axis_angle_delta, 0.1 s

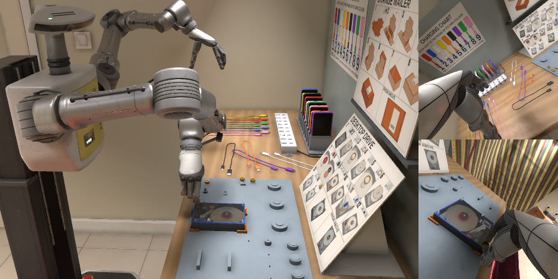R 463 -126 51, 0 -4 -100, 4 -100 4, 1, tips 17 37 123, 19 61 124, 7 47 76, -11 43 68. L 451 420 336, 0 0 -100, -100 0 0, 104, tips 9 10 133, 25 -112 135, 6 -113 135, -11 -113 131. Base. Camera 605 -1133 662, -9 92 -38, 100 9 -2

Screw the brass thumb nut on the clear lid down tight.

right position: 0.2 0.0 -0.2; rotation: 0.00 0.00 -1.00 32.0; gripper: 0.0; thumb: 0.1 0.7 -0.2; index: 0.0 -0.4 -0.2; middle: 0.0 0.0 -0.2; ring: 0.0 0.1 -0.2
left position: 0.0 -0.1 0.0
base: 0.0 0.0 0.0
